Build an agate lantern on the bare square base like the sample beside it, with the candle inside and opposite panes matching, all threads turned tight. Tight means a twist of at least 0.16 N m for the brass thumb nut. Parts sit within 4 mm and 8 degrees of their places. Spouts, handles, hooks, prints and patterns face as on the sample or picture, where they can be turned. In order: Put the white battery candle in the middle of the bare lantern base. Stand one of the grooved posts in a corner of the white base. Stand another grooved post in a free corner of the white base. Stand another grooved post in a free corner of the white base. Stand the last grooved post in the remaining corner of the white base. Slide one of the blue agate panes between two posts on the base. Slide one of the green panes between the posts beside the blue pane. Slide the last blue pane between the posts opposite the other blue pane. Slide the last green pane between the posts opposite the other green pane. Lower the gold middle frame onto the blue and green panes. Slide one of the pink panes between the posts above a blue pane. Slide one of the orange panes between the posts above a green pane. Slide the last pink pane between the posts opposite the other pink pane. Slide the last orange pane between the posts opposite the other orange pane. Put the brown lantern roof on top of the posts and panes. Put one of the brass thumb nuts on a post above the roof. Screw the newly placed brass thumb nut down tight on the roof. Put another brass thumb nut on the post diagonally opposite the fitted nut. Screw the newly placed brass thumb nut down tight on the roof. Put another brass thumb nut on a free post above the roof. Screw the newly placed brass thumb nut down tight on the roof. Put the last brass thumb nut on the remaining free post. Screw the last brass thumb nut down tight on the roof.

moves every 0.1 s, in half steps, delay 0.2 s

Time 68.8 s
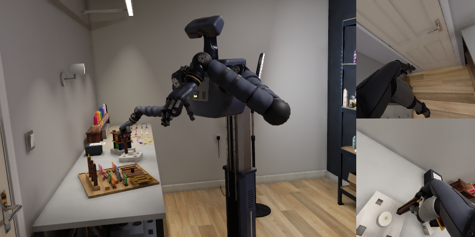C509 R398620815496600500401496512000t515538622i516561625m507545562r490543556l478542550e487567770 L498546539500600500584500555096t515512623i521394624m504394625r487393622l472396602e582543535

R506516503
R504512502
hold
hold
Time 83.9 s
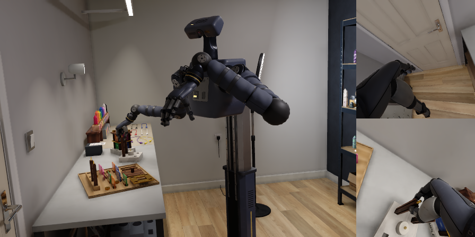C509 R397616796498600501400498506001t515535623i516558625m506545563r490543556l478541551e495571769 L498546539500600500584500555096t515512623i521394624m504394625r487393622l472396602e582543535

R504538502
R504536502
R504534502
R504530502
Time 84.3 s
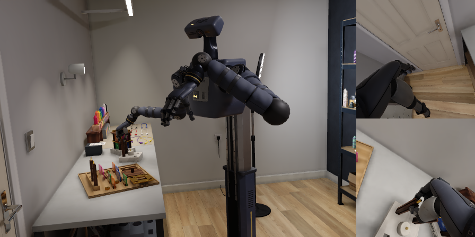C509 R397619796498600501400498507001t516536623i516559625m506545563r490543556l478541551e495572768 L498546539500600500584500555096t515512623i521394624m504394625r487393622l472396602e582543535

R504528502
hold
hold
R504518502
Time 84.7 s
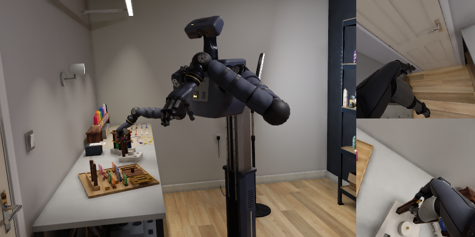C509 R397620796498600501400498507001t516536623i516559625m506545563r490543556l478541551e495572768 L498546539500600500584500555096t515512623i521394624m504394625r487393622l472396602e582543535

R504512502
R504508502
R502504502
hold
hold
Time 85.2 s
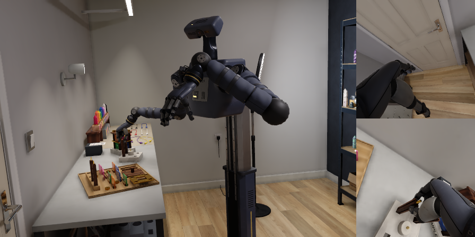C509 R397619796499600500400499507001t516536623i516559625m506545563r490543556l478541551e495572768 L497546539500600500584500555096t515512623i521394624m504394625r487393622l472396602e581543535

Rt503529487i506468483
Rt501510497i502488496
Rt500499500i500501500
Rt500499500i500502500
Rt500498500i499503500
R502504500t500497500i499503500
